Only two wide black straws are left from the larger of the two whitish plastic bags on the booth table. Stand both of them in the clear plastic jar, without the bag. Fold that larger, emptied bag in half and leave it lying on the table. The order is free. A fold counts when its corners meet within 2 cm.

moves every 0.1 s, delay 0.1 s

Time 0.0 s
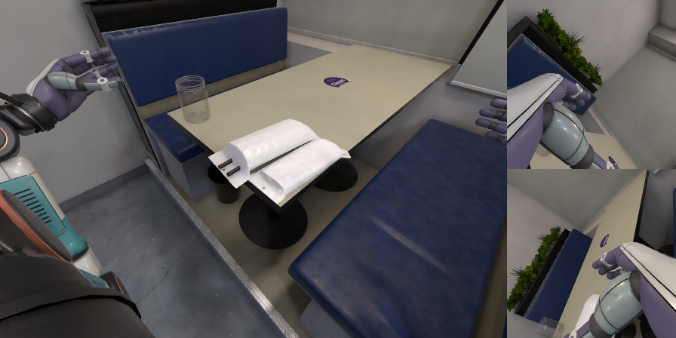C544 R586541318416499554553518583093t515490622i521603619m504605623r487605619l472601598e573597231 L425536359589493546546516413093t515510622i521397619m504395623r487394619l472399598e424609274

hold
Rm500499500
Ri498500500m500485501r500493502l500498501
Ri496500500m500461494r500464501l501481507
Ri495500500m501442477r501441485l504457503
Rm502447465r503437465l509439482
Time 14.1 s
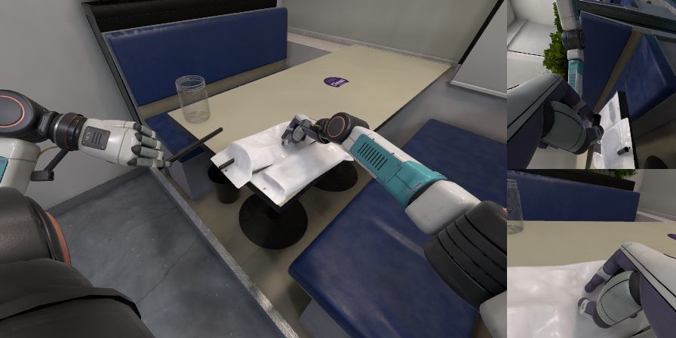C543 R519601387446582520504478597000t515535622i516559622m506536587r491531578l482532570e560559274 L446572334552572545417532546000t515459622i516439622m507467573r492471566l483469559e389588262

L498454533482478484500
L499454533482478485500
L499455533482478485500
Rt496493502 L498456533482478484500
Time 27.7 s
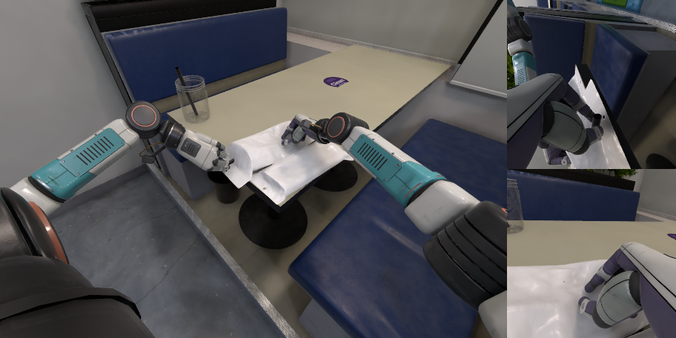C543 R519601387446582520504478598000t515536621i516559622m506536587r491531578l482532570e560559274 L473601359551570550430500572000t515459622i516439622m507466576r492471567l483469560e387576291

Rt496494501 L495499495
L490500490
R500503499 L485499484
L480499479e490500474
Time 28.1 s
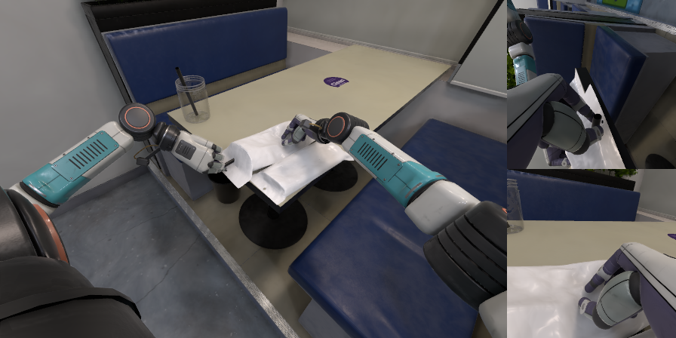C544 R519601387446582520504478598000t515536621i516559622m506536587r491531578l482532570e560559274 L469601356551570550430500572000t515459622i516439622m507466576r492471567l483469560e386577288

Rt496495502 L477499477
Rt496495502 L477500477
L477500477
L477499476
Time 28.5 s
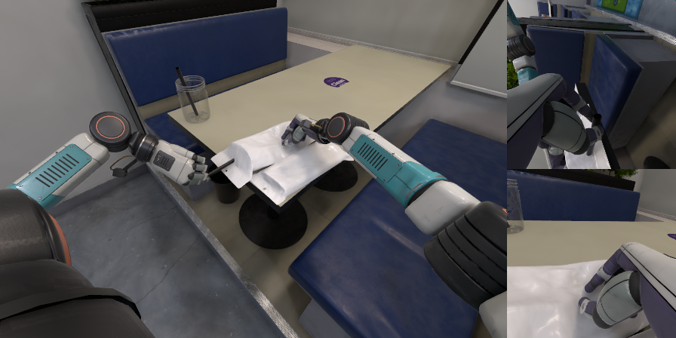C543 R519601387446582520504478598000t515536622i516559622m506536587r491531578l482532570e560559274 L459601346551570550430500572000t515459622i516439622m507466576r492471567l483469560e382578275

L476499476
Rt496495501 L476500477
L477500477
L479496479e497494474
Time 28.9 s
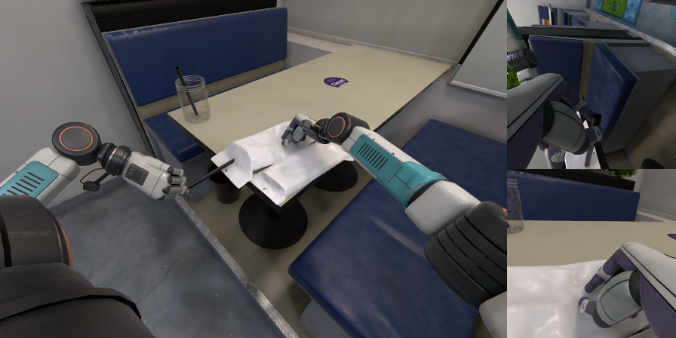C543 R519601387446582520504478598000t515536622i516559622m506536587r491531578l482532570e560559274 L447601334551570550430500571000t515459622i516439622m507466576r492471567l483469560e381579257

L482490482
L486482488498499500500
L491474496496497498500
L496466506491492495500
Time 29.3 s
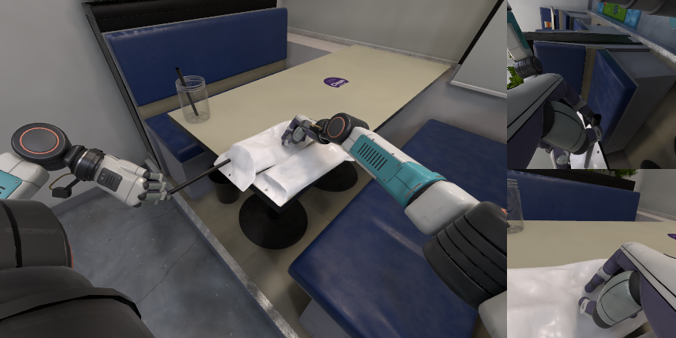C543 R519602387446582520504478598000t515536621i516559622m506536587r491531578l482532570e560559274 L441595329551571549429501571000t515459622i516439622m507466576r492471567l483469560e380577251

L500461517486486493500
L502457526482482490500e491487525
Rt497495502 L503456530480480488500e491484527
R500501500 L503455531478479488500e492484526
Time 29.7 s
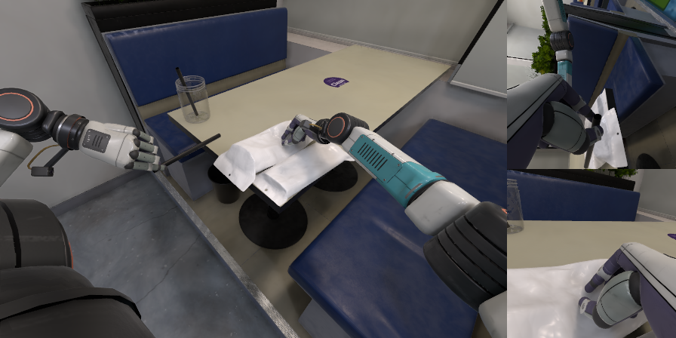C543 R519601387446582520504478598000t515536622i516559622m506536587r491531578l482532570e560559274 L441575339549576542416528546000t515459622i516439622m507466576r492471567l483469560e376570261

R500498500 L503455532478478488500e493483525
R500493499e506492501 L503455533478477487500e494481522
R500487499e509487501 L503455532478477487500t502493497m500501498e494479521
R497484498t500501500e507489501 L502455530479477487500e495479521
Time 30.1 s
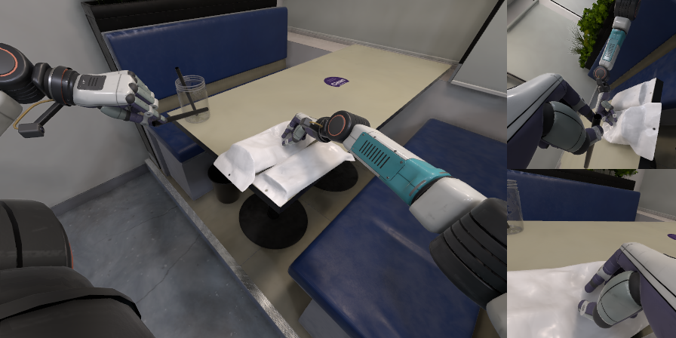C544 R519598387446582520504478598001t512532623i516559622m506536587r491531578l482532570e562556275 L443555352551580532415553503000t515459622i516439622m507466576r492471567l483469560e373562272

R494488498501498500500t502503499 L503456532479477488500e499485523
R490491497501496499500t503504499 L504459535478478488500
R484495495502495499500e502495501 L504464539478478487500e501481528
R482500494503495499500e500497501 L503469543478477487500e503480528
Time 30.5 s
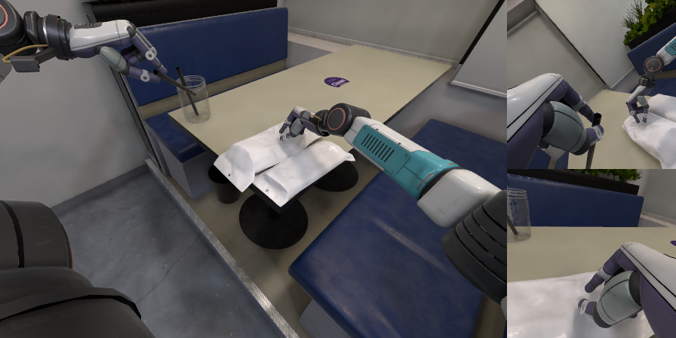C544 R515595386446582519499476597000t515535623i516559622m506536587r491531578l482532570e563554275 L445537367556580522432560457000t516459622i516439622m507467574r492471567l483469560e373553284

R487505495502496500500 L502474546478477488500e504477528
R491508497501497500500 L502477548478477488500e507477530
R496511499 L502479549478477488500e509477530
R498511500 L501479549479477488500
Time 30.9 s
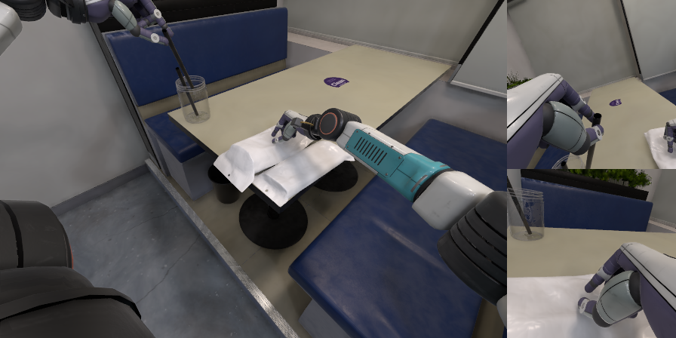C544 R511598385446582518494475597000t515536622i516559622m506536587r491531578l482532570e562556275 L446526388564575516463548420000t516459622i516439622m507467574r492471567l483469560e376543297

R500511499 L502480549478477488500
R500507499 L502480549478477489500
R500505500 L501481548478477489500
R500503500 L496484546480478489500
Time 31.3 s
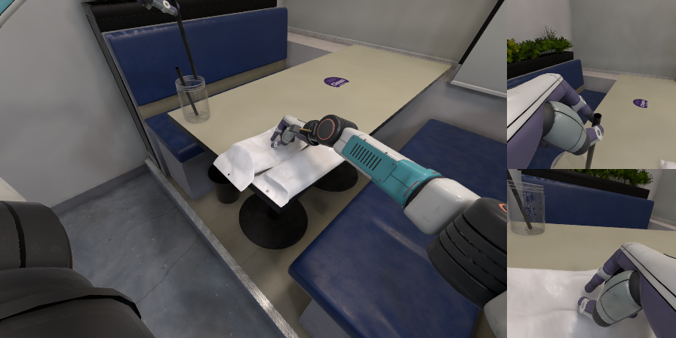C544 R510601385446582519495474597000t516537622i516559622m506536587r491531578l482532570e560558275 L448518407571569514495525403000t516459622i516439622m507467574r492471567l483469560e381532308

Rt499499500 L488491544482480491500
Rt498498500 L480498540484483492500
L474504534487486493500
L474506526490489495500
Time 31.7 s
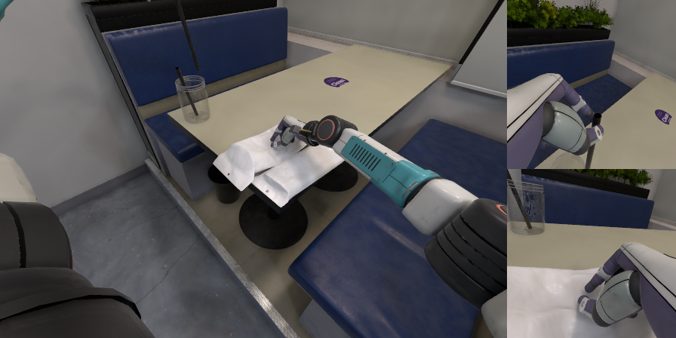C544 R510602385445582518495475597000t517538621i516559622m506536587r491531578l482532570e560558275 L443514425576562516523497403000t516459622i516439622m507467574r492471567l483469560e392520319

R500501499t497497501 L479505517494493497500
Rt497496501 L489504510497496499500
R500501500 L495502504
Rt496496501 L498500501t500493498
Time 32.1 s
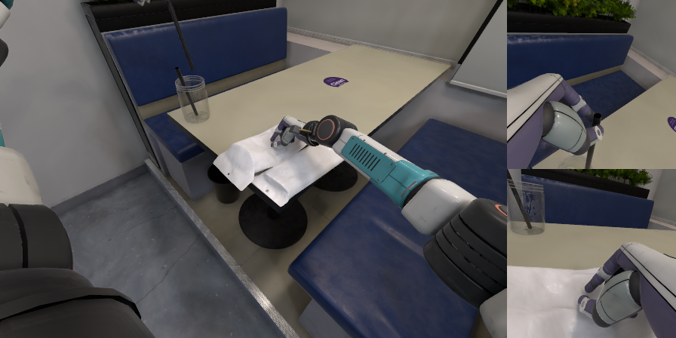C544 R510602385445582518494475597000t517538621i516559622m506536587r491531578l482532570e560558275 L436516432578561518531488406000t516459622i516439622m507467574r492471567l483469560e397516324

Rt496495501
hold
R500502500 L500503499
R500502499t496495502 L498509499
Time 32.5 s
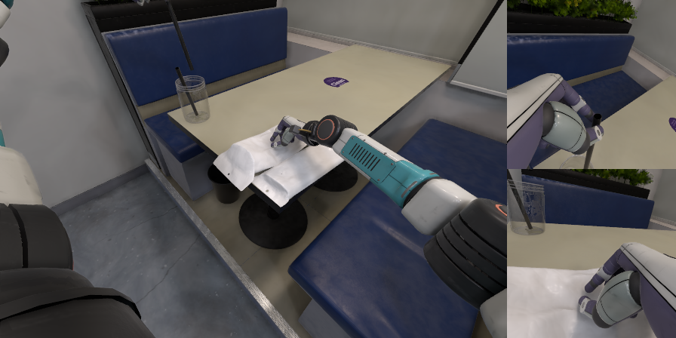C544 R510602385445582518494475597000t516537621i516559622m506536587r491531578l482532570e560558275 L435516432577561518532488406000t515459622i516439622m507467574r492471567l483469560e398516324

R498502498t496495502 L496519499
R495503498 L496530499
R492503497t497494502 L499538499
R489503496t497493502 L502545499
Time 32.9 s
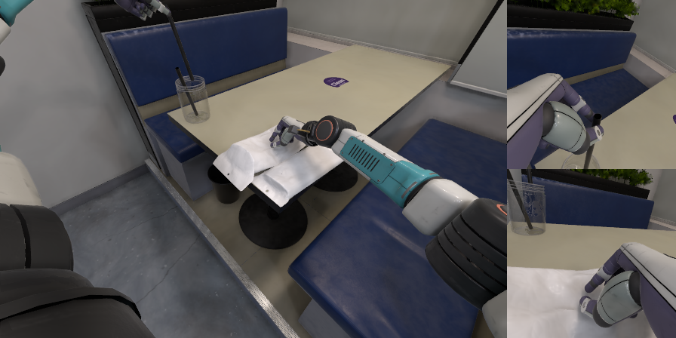C543 R509602384446582519495474597000t514539621i516559622m506536587r491531578l482532570e560558275 L434529432577561518532488406000t515459622i516439622m507467574r492471567l483469560e394521321

R489503496t498492502e500501499 L504547498e491509492
R489503495t498491503e501498500 L505546498
R488503495e500497501 L504540498
R489503495t498490503e500498501 L502534499
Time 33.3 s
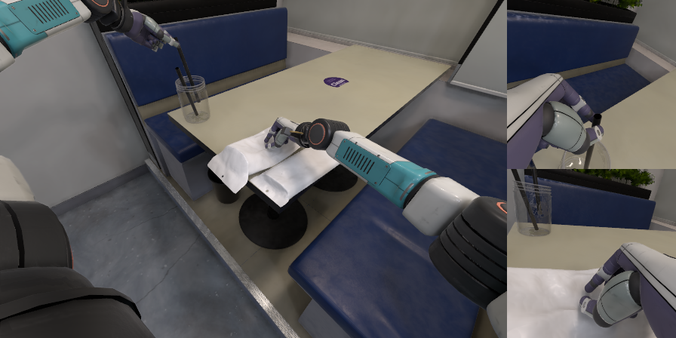C543 R505602383446582519495474596000t514538621i516559622m506536587r491531578l482532570e561558275 L436547431577561518531488406000t515459622i516439622m507467574r492471567l483469560e391524319

R488504495e499499501 L501523500499500500500
R489504495 L500514499
R488504495t499490503 L500507500t500496499i500503500r500500499l501500500
R488504495t499489503 L499503500t500499500i500499500r500500501l500500501
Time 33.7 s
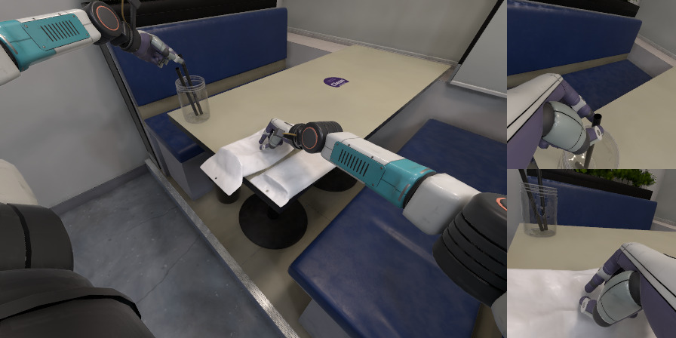C543 R501602381446582519495474596000t514538622i516559622m506536587r491531578l482532570e561556275 L436556431577561518531488406000t515459622i516439622m507467574r492471567l483469560e390526318

R487504495 Lt500501500r499500500l500500501
R488504495 Li500499500r500500499l500500501
R490503496t497489502e497505500 Lt500501499i500499500r500500499l500500499
R492503497e497508499 Li500499500
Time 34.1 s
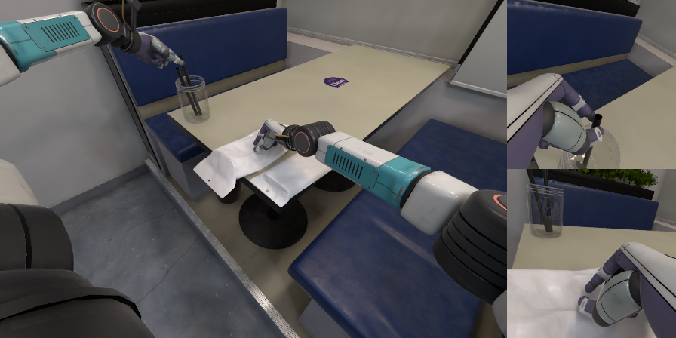C543 R496601380446582519495474596000t516537622i516559622m506536587r491531578l482532570e560556276 L436556431577561518531487406000t515461622i516437622m507467574r492471568l482469560e390526318

R494504497t497489502e497506499 Lt500505500i499495501m500500501r500500501l500500501
Re498504499 Lt500511500i499492501m500499503r500500503l500500504
Lt500514500i499490500r499498505
Li500494500m500500507r499498505l501500506
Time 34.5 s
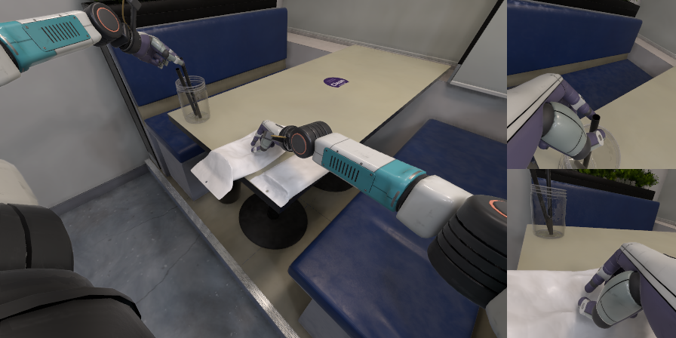C543 R495602379446582519495474596000t515536622i516559622m506536587r491531578l482532570e560557275 L436556431577561518531488406004t515468622i515431623m507467576r492471569l482469562e390526318

Li500498500m500499507r499498505l500500505
Li500501500l500500505
R498504499t497491503 Lm500499503r500499503
R500504500 Lm500499503r500500502l500499502
